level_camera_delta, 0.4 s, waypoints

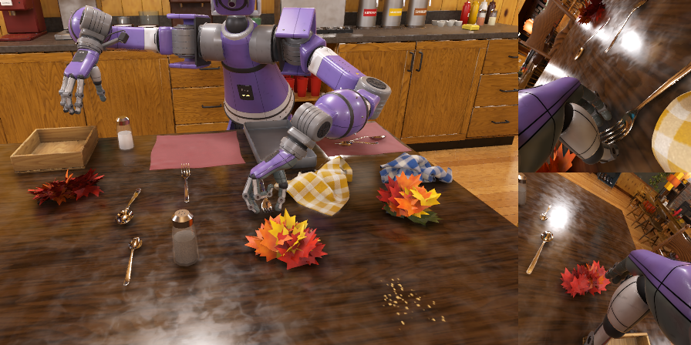R -456 308 1055, 0 100 0, -26 0 -97, 96, tips 15 -12 123, 21 106 124, 4 106 125, -13 107 122. L 18 487 816, 3 97 -26, 100 -1 8, 36, tips 15 -21 124, 24 -73 125, 6 -72 126, -10 -40 66. Base. Camera 1258, 0 44 90, 100 0 0

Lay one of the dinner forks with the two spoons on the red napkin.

L500503500500500500501t500500500i499500500m500500499r500500500 B500500500
